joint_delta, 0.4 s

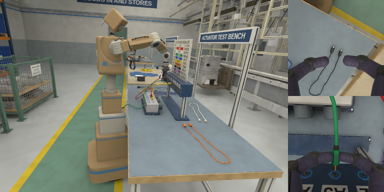R joints 107 5 -126 66 -64 30 75, 480 -167 217, -1 0 -100, 21 98 0, 7, tips 0 -12 129, 0 11 132. L joints 113 61 -110 127 -84 9 82, 303 361 239, 0 -1 -100, -29 96 -1, 22, tips 0 19 130, 0 -19 131. Torso joints 594. Base. Camera -173 -1513 550, 31 90 -32, 95 -31 5

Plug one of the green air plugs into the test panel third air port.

R490475473430501541468493t500506496i500492496 Lt500500500i500499500 B500500500
